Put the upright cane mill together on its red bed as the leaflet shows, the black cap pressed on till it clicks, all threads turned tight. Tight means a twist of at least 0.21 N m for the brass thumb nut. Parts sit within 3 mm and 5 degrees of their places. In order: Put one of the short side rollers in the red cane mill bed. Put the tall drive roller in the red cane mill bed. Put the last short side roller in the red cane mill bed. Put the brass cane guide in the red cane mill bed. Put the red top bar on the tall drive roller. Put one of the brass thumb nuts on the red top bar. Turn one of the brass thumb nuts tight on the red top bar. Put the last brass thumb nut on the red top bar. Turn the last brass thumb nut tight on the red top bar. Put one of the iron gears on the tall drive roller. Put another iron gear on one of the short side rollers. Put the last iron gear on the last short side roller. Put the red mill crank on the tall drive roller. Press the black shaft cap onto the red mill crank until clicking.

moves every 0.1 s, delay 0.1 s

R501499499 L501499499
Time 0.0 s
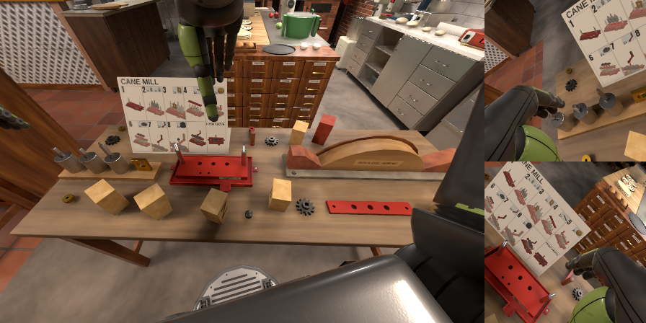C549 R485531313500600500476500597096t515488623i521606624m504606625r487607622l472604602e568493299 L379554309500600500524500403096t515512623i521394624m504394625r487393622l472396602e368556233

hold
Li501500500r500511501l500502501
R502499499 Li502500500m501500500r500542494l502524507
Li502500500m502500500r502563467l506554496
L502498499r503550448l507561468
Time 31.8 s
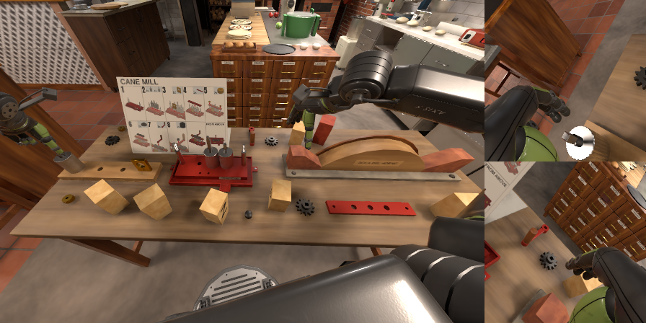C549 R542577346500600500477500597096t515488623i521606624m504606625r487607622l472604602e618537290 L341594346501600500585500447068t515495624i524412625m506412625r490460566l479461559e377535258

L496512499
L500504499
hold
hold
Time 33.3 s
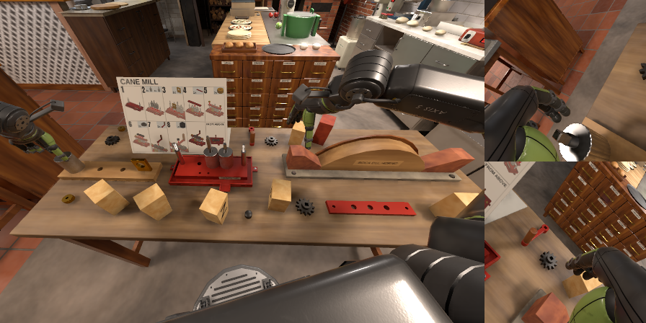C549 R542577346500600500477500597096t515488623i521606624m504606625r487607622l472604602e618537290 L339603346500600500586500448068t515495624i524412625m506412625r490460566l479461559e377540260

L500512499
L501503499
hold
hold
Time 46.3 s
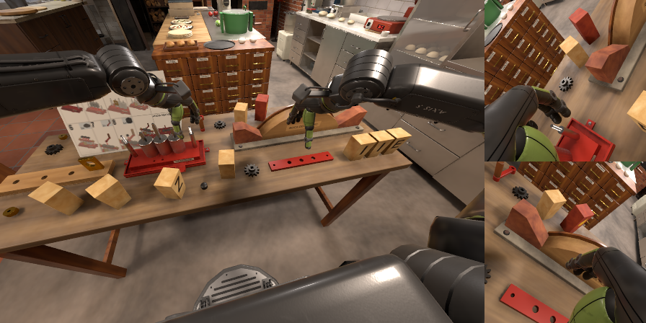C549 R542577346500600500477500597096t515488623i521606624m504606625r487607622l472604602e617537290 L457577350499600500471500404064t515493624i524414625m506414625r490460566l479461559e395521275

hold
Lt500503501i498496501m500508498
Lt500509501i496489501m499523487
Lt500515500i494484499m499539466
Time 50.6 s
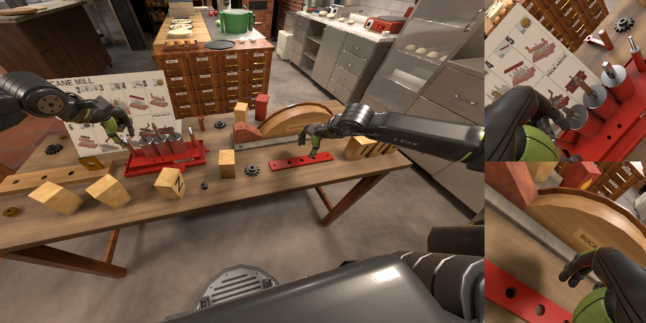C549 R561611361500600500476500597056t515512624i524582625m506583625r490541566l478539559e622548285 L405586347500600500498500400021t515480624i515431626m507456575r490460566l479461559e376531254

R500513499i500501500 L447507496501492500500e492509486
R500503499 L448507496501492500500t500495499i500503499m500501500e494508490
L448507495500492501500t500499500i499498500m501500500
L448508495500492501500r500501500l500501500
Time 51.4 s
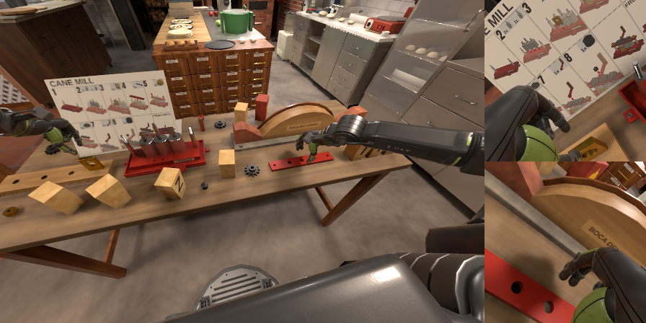C549 R561616361500600500477500597060t515509624i524584625m506584625r490541566l478539560e622549286 L361594345500600500521499402014t515473624i515433625m506456574r490460566l478461559e371539246

L494513498
hold
L501499499
hold
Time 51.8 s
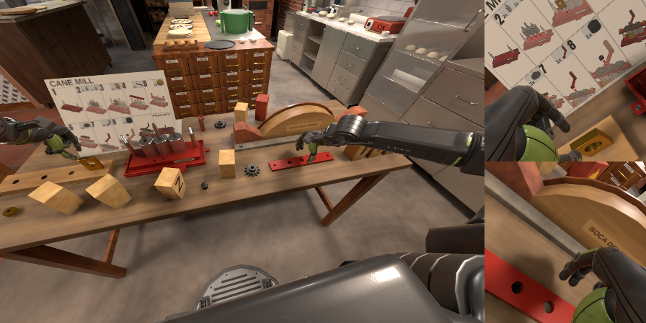C549 R561616361500600500477500597060t515509624i524584625m506584625r490541566l478539560e622549286 L358599344500600500523500403014t515473624i515433625m506456574r490460566l478461559e371542246

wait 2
R501499500 L501499500
L502499500
R501499500 L502499500
hold
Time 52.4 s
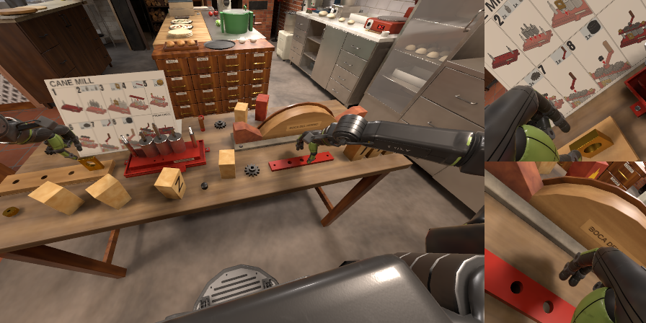C549 R561616361500600500477500597060t515509624i524584625m506584625r490541566l478539560e622549286 L358599345500600500523500403014t515473624i515433625m506456574r490460566l478461559e371542246

hold
hold
R500508498 L502508500e501499504
R501518497 L503517501
R501522498 L502521501
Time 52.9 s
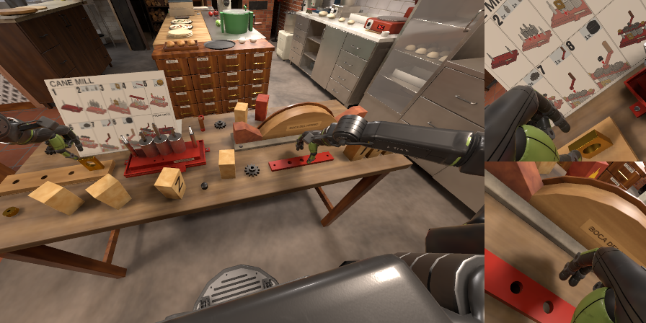C549 R561618361500600500477500597060t515509624i524584625m506584625r490541566l478539560e621549286 L359600345500600500523500403014t515473624i515433625m506456574r490460566l478461559e371542247

R500519499 L501520500
R500511499 L500512499
L500503499
L500498499500500500500
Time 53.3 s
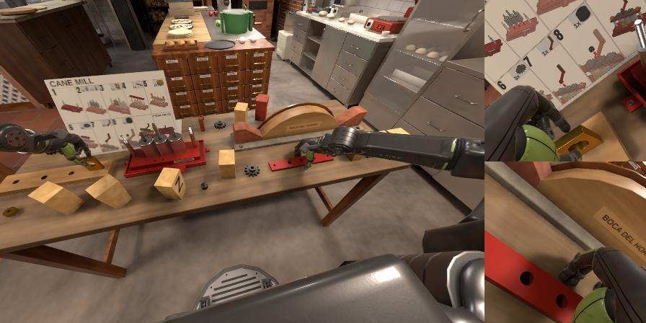C549 R561625361500600500476500597059t515509624i524583625m506584625r490541566l478539560e621551288 L359608345500600500523500403014t515473624i515433625m506456574r490460566l478461559e371544248

Ri500501500
Lt500495500i500504500
Ri500501500m500500501
L501499499i500505500
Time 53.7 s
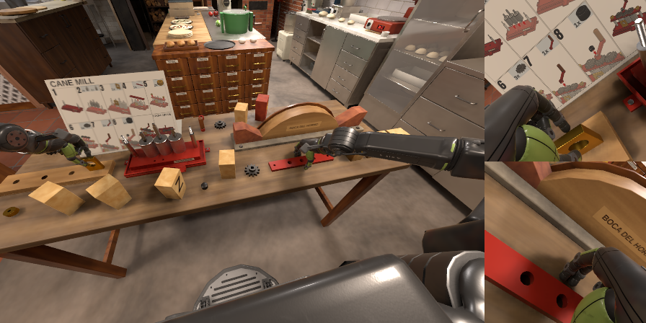C549 R561626361500600500476500597060t515510624i524584625m506584625r490541566l478539560e621551288 L359608346500600500523500403012t515473624i515434625m506456574r490460566l478461559e371544248

Lt500496500i501505500
Li501505500
Rm501501500 Lt500496500i501505500
Lt500496500i500505500
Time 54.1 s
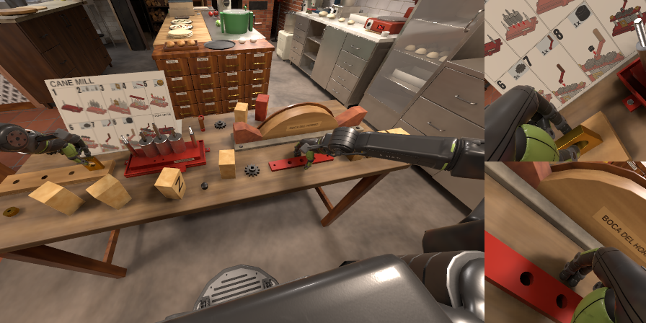C549 R561625361500600501476499597060t515509624i524584625m506584625r490541566l478539560e621551288 L359608346500600500523500403004t515467624i516440626m506456574r490460566l478461559e371544248

Lt499500500i500501500
Rm500501501 Lt501494498i501507497m500500499r500500499
Lt501488496i502513495m500500497r500500497l501499498
Lt502483494i503516493l501499497
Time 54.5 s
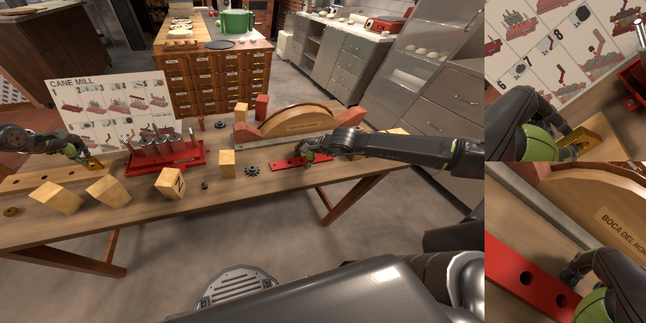C549 R561625361500600500477500597060t515510624i524585625m507584625r490541566l478539560e621551288 L359608346500600500523500403002t515466624i516442626m506456574r490460566l478461559e371544248

Lm500500497r500500497
Li502516494m500500497r500500497l501500498
Lm500500497r500500497l500500498
Lm500500497r500500497l500500498
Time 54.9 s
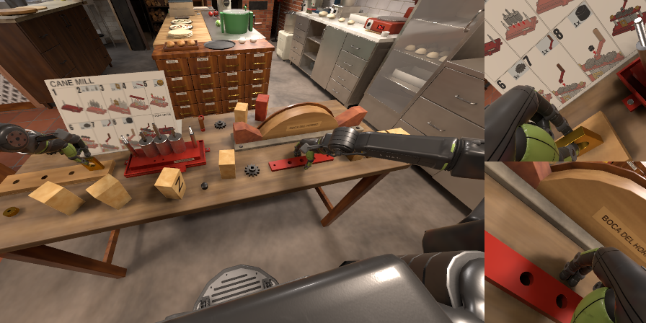C549 R561625361500600501476499597060t515509624i524585625m506584625r490541566l478539560e621551288 L359608346500600500523500403000t515465624i516443625m506456570r490460562l479460556e371544248

Rm500502500 L500497500
L500491500t502484494m500500497r500499497l500499498
L501482500
L501472499m500500497l500499498
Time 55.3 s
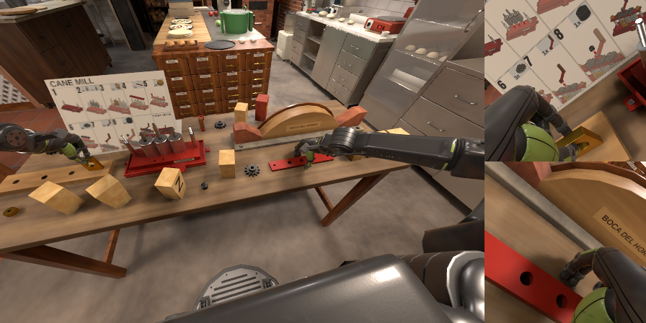C549 R561625361500600501476500597060t515509624i524585625m506584625r490541566l478539560e621551288 L359608346500600500523500403000t515465624i516443625m506456567r490460559l479460554e372544248

L501463499
Rm501502501 L502454500m500499497r500499499l500499498e502484499
Ri500499500 L506448501e504479500
L520452502
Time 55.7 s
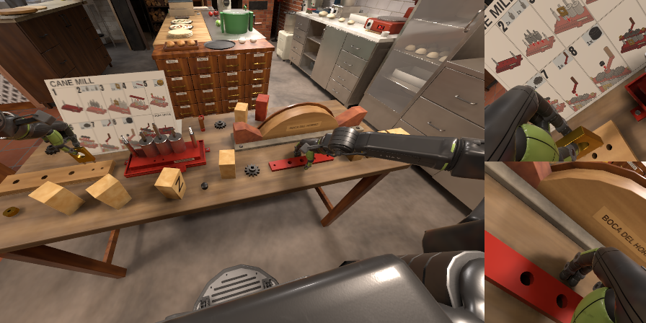C549 R561625361500600500477500597060t515509624i524585625m506584625r490541566l478539560e621551288 L359593346500600500523500403000t515465624i516443625m506456564r490459557l478459552e372539247

L534462504r499499499
Rm500502501 L546477507
L552490508
L555497508e509488513
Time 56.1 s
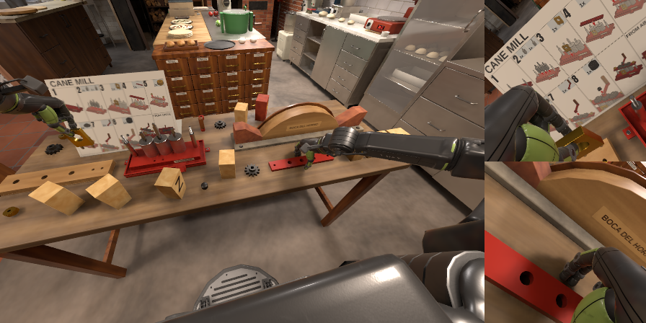C549 R561625361500600501477499597060t515509624i524584625m507584625r490541566l478539560e621551288 L372577348500600500523500403001t515464624i516443625m506455563r490458556l478458551e374532248

L555498508500499499500e511487515
L556498508e513487518
L555500507e514489520
L552507507e515493522
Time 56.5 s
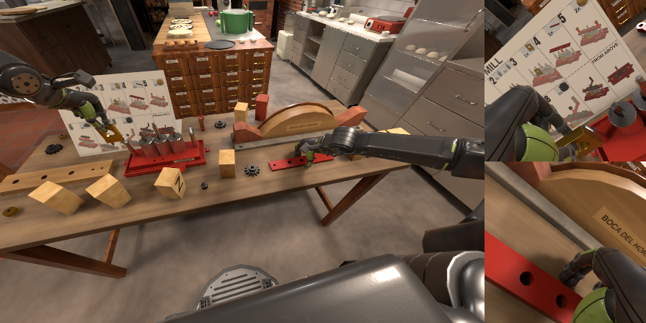C549 R561625361500600501477499597060t515509624i524584625m506584625r490541566l478539560e621551288 L396577351500600500524500403001t515464624i516443625m506455563r490458556l478458551e378527255

L547517506e514498522
Rm500503501 L531533503e509507518
L514544501e503515513
L503543499e500517509
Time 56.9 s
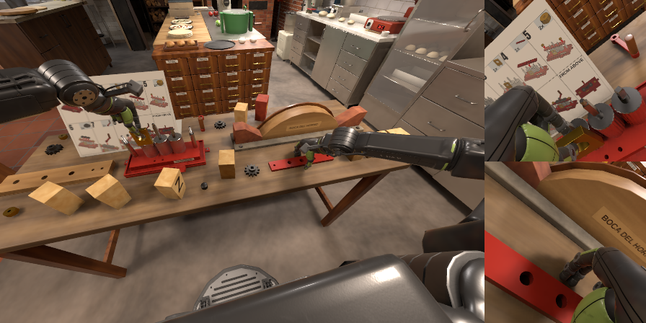C549 R561625361500600501476499597060t515509624i524584625m507584625r490541566l478539560e620551288 L415585354499600500524500403001t515464624i516443625m506455563r490458556l478458551e383526264

Rm499503500 L500532499e499513505
L500517499e500507503
hold
Rm500503501 L500498499
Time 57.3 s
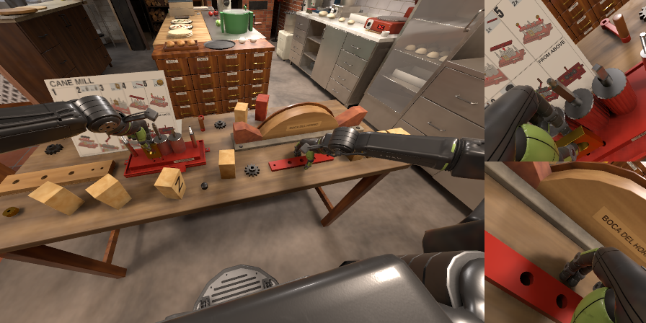C549 R561625361500600501476499597060t515509624i524584625m506584625r490541566l478539560e621551287 L416600354500600500524500403000t515464624i516443625m506455563r490458556l478458551e384532267

Rm500503501
hold
L500498499
L500500500501500499500
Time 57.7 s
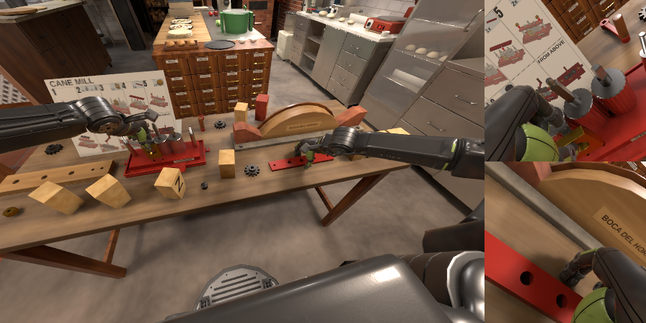C549 R561625361500600501476499597060t515509624i524584625m506585625r490541566l478539560e621551288 L416600354500600500524500403001t515464624i516443625m506455563r490458556l478458551e384532267

L500503501
L500505501501501499500
Rm501502501 L500504501
L500503500
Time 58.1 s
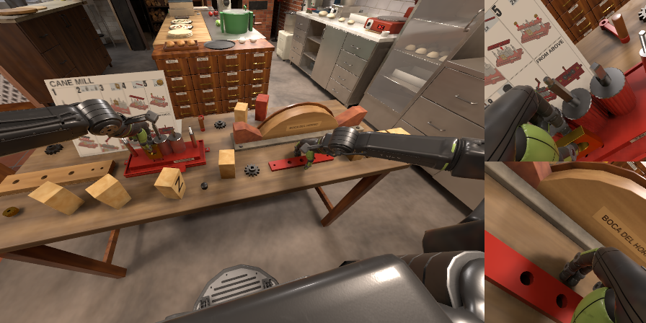C549 R561625361500600501476499597060t515509624i524584625m506585625r490541566l478539560e621551288 L416602355501600501524501403001t515464624i516443625m506455563r490458556l478458551e383533267

L500504499
hold
L500500499
hold
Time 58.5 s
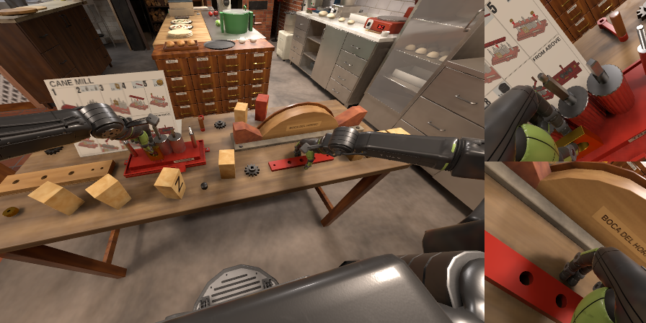C549 R561625361500600501476499597060t515509624i524584625m507584625r490541566l478539560e620551287 L416604355501600501524501403000t515464624i516443625m506455563r490458556l478458551e383534267

hold
Rm500503501
L500499499
L500502499
L500504499
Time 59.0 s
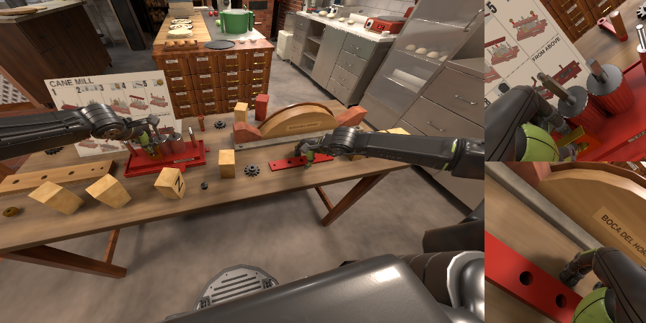C549 R561625361500600501477499597060t515509624i524584625m507585625r490541566l478539560e621551288 L416604355501600502524501403000t515464624i516443625m506455563r490458556l478458551e383534267

L500504499
Rm500502500 L500503500
hold
Rm499502500
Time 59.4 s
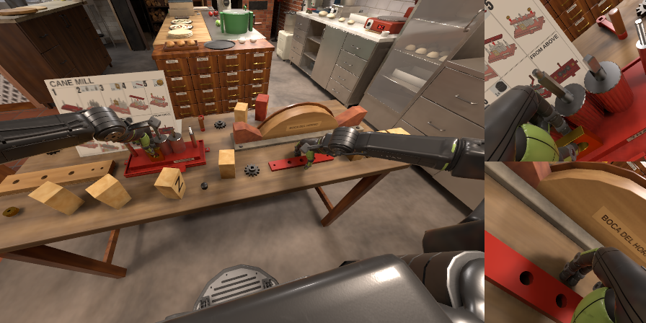C549 R561625361500600501477499597060t515509624i524584625m507585625r490541566l478539560e620551288 L416606355501600502524501403000t515464624i516443625m506455563r490458556l478458551e383535268

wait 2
Rt500505500i500495500m500496500
Rm500495500
Rt500505500i500495500
Rt500505500i500495500m500495500
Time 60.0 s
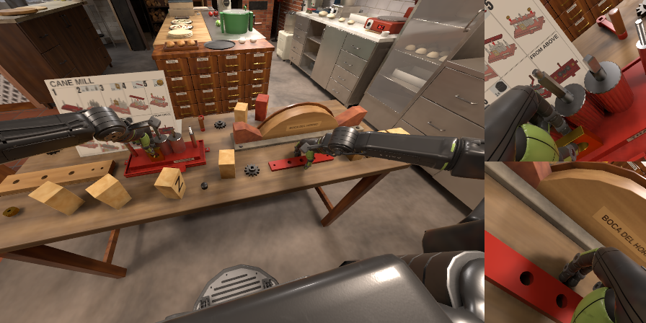C549 R561625361500600500476500597056t515511624i524581625m506583625r490541566l478539560e620551288 L416606355501600502524501403000t515464624i516443625m506455563r490458556l478458551e383535268

Ri500495500m500495500
Rt500504500i500495500m500495500
Rt500504500i500495500m500495500
Rt500504500i500495500m500496500
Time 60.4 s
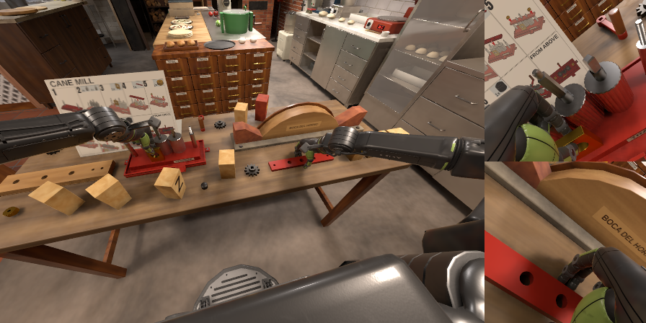C549 R561625361500600500476500597048t515514624i524577625m506577625r490541566l478539560e620551288 L416606355501600502524501403000t515464624i516443625m506455563r490458556l478458551e383535268

Rt500505500i500494500m500501500
Rt501507499i499496499m500497499
Rt502524495i498488498m500489497r500500497l501500498
Rt504538487i498480494m500481493
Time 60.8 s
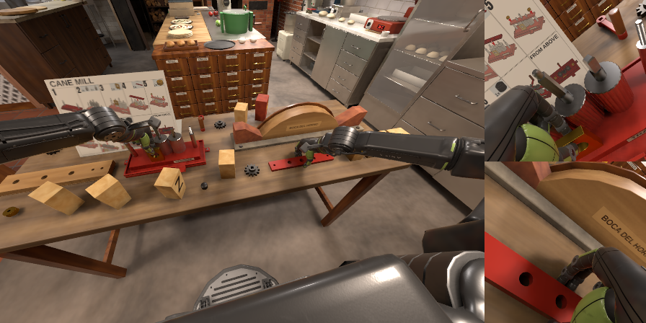C549 R561625361500600500477500597042t515518624i524575626m506575625r490541566l478539560e620551288 L416606355501600502524501403000t515464624i516443625m506455563r490458556l478458551e383535268

Rt504541484i498477493m500479492r500500497l501501497
Rt504542483i498475493m499477492r500500497
Rr500500497l501500498
Rr500500497l500500498
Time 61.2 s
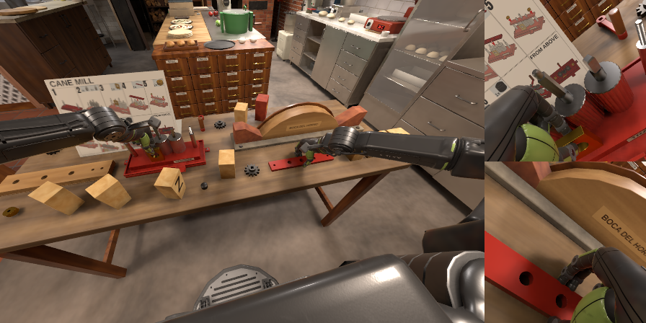C549 R561625361500600500477500597038t515521624i524573625m506574625r490541562l479540556e620551288 L416606355501600502524501403000t515464624i516443625m506455563r490458556l478458551e383535268

Rr500500497l500500498
L500501498t501492498i502509497
Rr500501497l500501498 Lt501500500i500501500
Lt500502500i500498500
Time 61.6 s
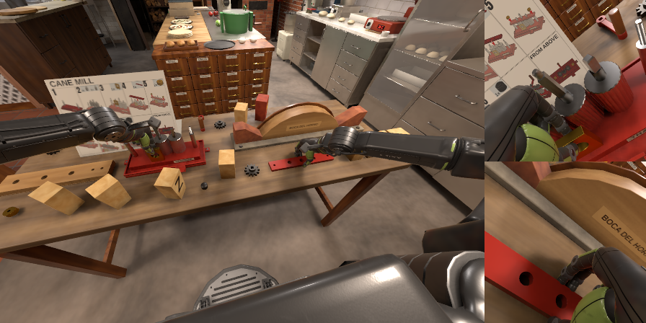C549 R561625361500600500477500597038t515521624i525573625m506573625r490540559l479540554e620551288 L416606355501600502524501403001t515465624i516443625m506455563r490458556l478458551e383535268

L500501499t500504500i499496500
Rr499501499l500501498 Lt500504500i499496500
hold
Lt500501500i500497500m500500502r500502503l500501501
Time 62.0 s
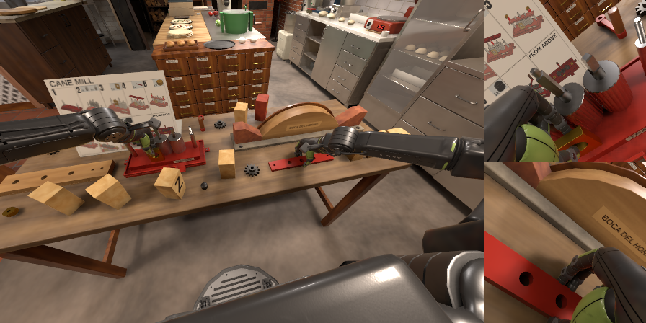C549 R561625361500600500477500597038t515521624i525573625m506573625r490542557l478541552e620551288 L416606355501600501524501403007t515469624i515439626m506455563r490458556l478458551e383535268

Rr500501499 Li500497500
Li499496500l500501501
Li499496500m500500502r500500502l501500501
R500499498 L500492500m500500502l501500501
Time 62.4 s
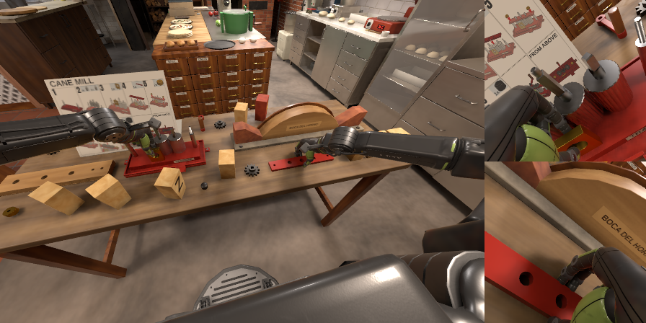C549 R561625361500600500477500597038t515521624i525573625m506573625r490543556l478542551e620551288 L416606355501600501524501403008t515470624i515438625m506455565r490460559l478459552e383535268

R500494499 L500481500i499496500m500500502l501500502
R500489499 L499470495e498486492
R500484499 L497463485500499500500i500501500m500502504r500500502l500501503e494482484
R499482499 L495464473t500501500r500499503l500501504e489484475
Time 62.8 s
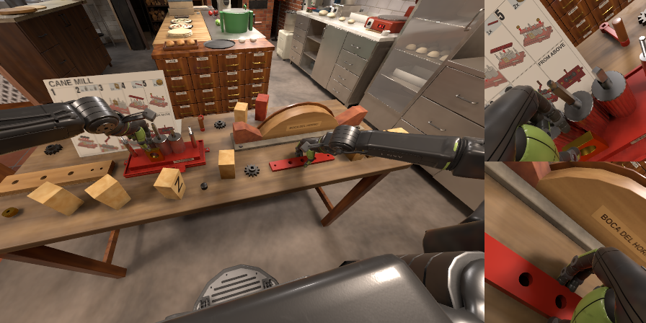C549 R562624360500600499477501597038t515521624i525573625m506573625r490543556l478542551e620551286 L416597353501600502524501403010t515470624i515434625m506455567r490460560l478460554e382532265

L493472461m500499503r500500504l500501504e485490468
R498490499 L491479454499500500500m500500502r500500502l501501503e483495463
L490482453m500501503r500500502l501500502
L491482454499500501500m500501504r500500502
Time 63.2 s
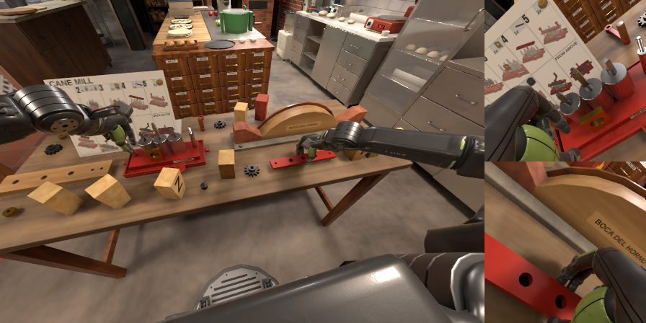C549 R561621361500600500477500597038t515521624i525573625m506573625r490543556l478542551e621550286 L413586337501600502524502403010t515471624i515435625m506456571r490459564l479461558e376527251

L492482454m500500502
L493484458498500500500m500499502
L493487466
L495491478
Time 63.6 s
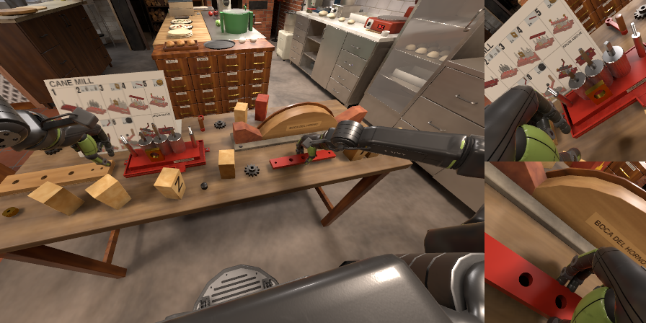C549 R561621361500600500477500597038t515521624i525573625m506573625r490543556l478542551e621550286 L410579319500600501524501403009t515471624i515435625m506457574r490459566l479461559e370530234

L498496490
hold
hold
hold
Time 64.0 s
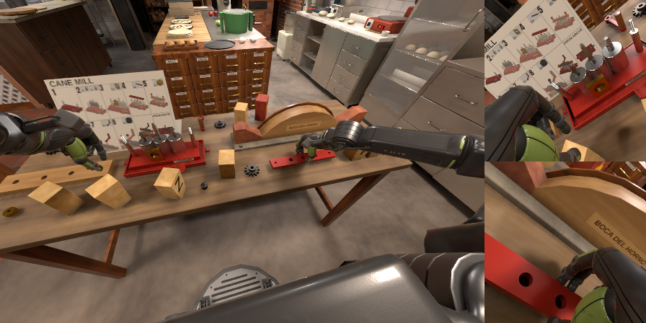C549 R561621361500600500477500597038t515521624i525573625m506573625r490543556l478542551e621550286 L410577315500600500524500403009t515471624i515436625m506457574r490459566l479461559e369532229

hold
L499499498
R498494499 L497499497
hold
hold
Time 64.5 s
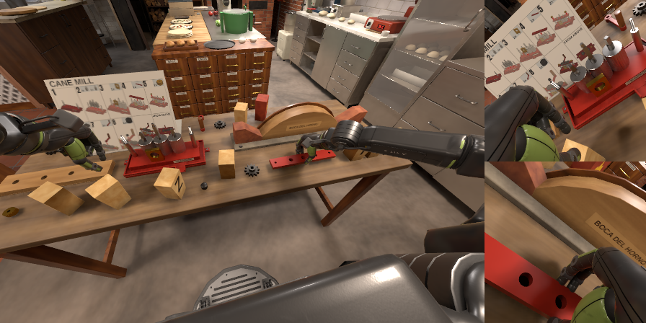C549 R561620361500600500477500597038t515521624i525573625m506573625r490543556l478542551e621550286 L409577315500600500524500403009t515471624i515436625m506457574r490459566l479461559e369532229

hold
R500485498
R500474498
R499463499
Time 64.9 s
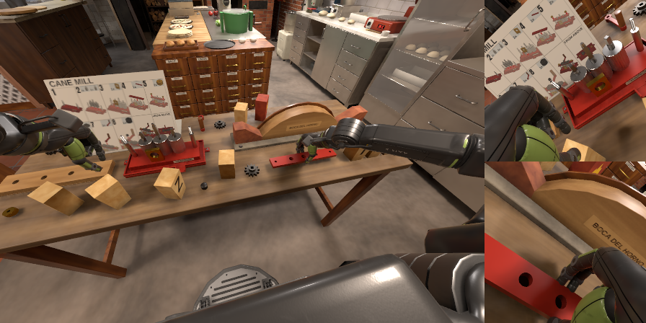C549 R561617361500600500477500597038t515520624i525573625m506573625r490543556l478542551e621550286 L409577315500600500524500403009t515471624i515436625m506457574r490459566l479461559e369532229

R499458499
R499456499
R499456499
R499456499e500491499
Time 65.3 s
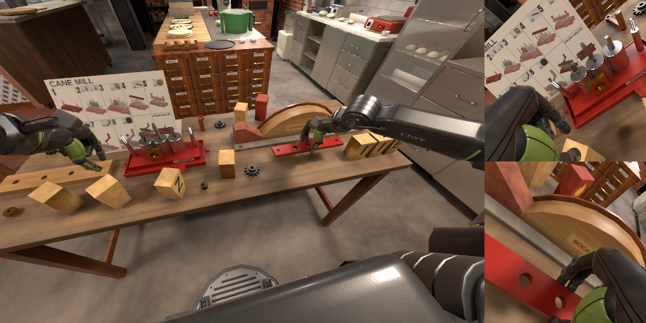C549 R561601361500600500477500597038t515520624i525573625m506573625r490543556l478542551e622548283 L409577315500600500524500403009t515471624i515436625m506457574r490459566l479461559e369532229

R499456499e499488500
R499457499
R499458499
R499465499
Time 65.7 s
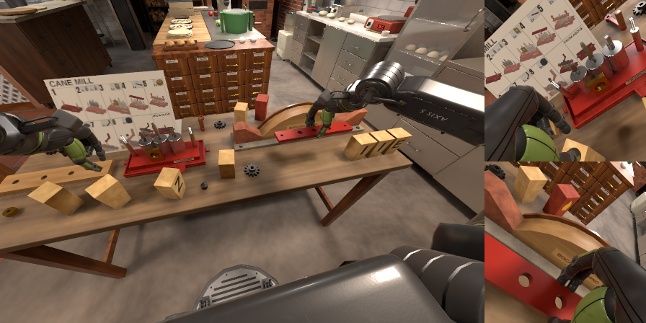C549 R561584361500600500477500597038t515520624i525573625m506573625r490543556l478542551e622543283 L409577315500600500524500403009t515471624i515436625m506457574r490459566l479461559e369532229

R499474499
R500484499
hold
Rt506542483m499478491
